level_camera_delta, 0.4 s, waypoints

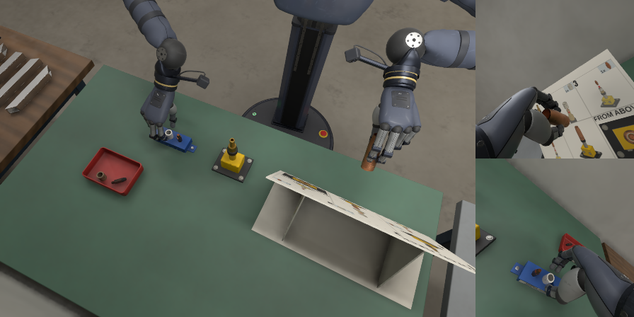R -200 772 485, 0 100 0, -48 0 -88, 30, tips 15 24 125, 23 69 125, 6 70 125, -10 40 66, -21 39 59. L 289 586 313, -10 88 -46, 17 47 86, 20, tips 15 -27 124, 24 -63 125, 6 -62 125, -10 -43 56, -22 -42 51. Camera 830, 0 89 45, 100 0 0

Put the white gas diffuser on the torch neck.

R500518501500500500500t500500500r500500500l500500500 L500500500500500500485t503482496i498511497m500507497r499500500l501501501
